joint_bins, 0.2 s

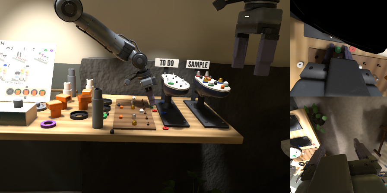R joints 20 -6 -16 82 0 -103 17, 525 -101 285, 0 0 -100, 0 -100 0, 94. L joints -8 9 20 67 -23 -40 2, 376 417 30, 35 0 -94, 0 -100 0, 32. Torso joints 710. Base. Camera 239 -600 345, 10 96 -27, 99 -8 6

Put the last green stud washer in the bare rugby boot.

128 128 128 128 128 128 128 255 131 129 126 121 130 131 126 87 128 128 128 128
